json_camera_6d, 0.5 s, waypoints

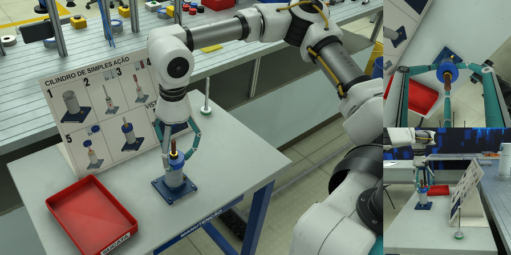R -47 82 885, -2 77 64, 70 47 -54, 50, tips 0 -29 197, 26 16 199, -29 18 199. Camera 742, 2 -77 -64
{"arm": {"position": [-0.047, 0.082, 0.885], "rotation": [0.712, -0.438, 0.549, 0.702, 0.470, -0.535], "gripper": 0.050, "thumb": [0.000, -0.029, 0.197], "index": [0.026, 0.016, 0.199], "middle": [-0.029, 0.018, 0.199]}}

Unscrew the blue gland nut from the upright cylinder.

{"arm": {"position": [-0.050, 0.081, 0.882], "rotation": [-0.458, -0.577, 0.676, 0.889, -0.280, 0.363], "gripper": 0.035, "thumb": [0.000, 0.011, 0.183], "index": [-0.025, -0.014, 0.171], "middle": [0.025, -0.015, 0.171]}}
